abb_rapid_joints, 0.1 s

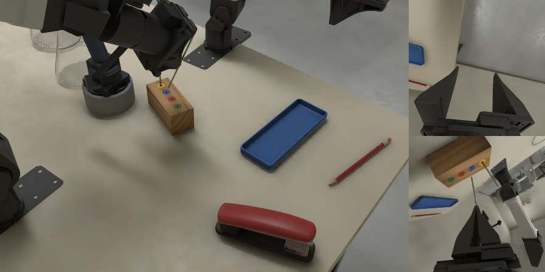R joints 67 -20 134 13 77 14, 150 34 131, 10 80 -59, -88 35 33, 1. L joints -16 6 97 77 92 -17, 304 390 128, 1 3 -100, 0 100 3, 75. Camera 556 -427 555, -43 58 -70, 81 59 0
T_ROB_R: MoveAbsJ [67.0,-19.7,133.7,13.1,77.1,14.3], vmax, fine, tool0;
T_ROB_R: g_MoveTo 1.5;
T_ROB_L: MoveAbsJ [-16.4,5.8,96.9,76.5,91.6,-16.6], vmax, fine, tool0;
T_ROB_L: g_MoveTo 75.0;

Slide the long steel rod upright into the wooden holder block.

T_ROB_R: MoveAbsJ [65.9,-26.4,138.8,10.7,73.0,4.2], vmax, fine, tool0;
T_ROB_R: g_MoveTo 0.0;
